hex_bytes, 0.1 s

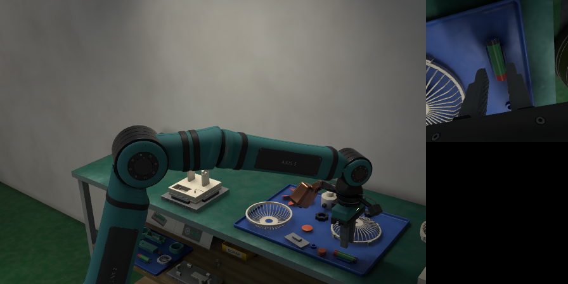R 330 796 1186, 0 100 0, -65 0 -76, 23. Camera 863, -2 38 93, 100 5 0

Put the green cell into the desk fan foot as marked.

800800800800800800CAE
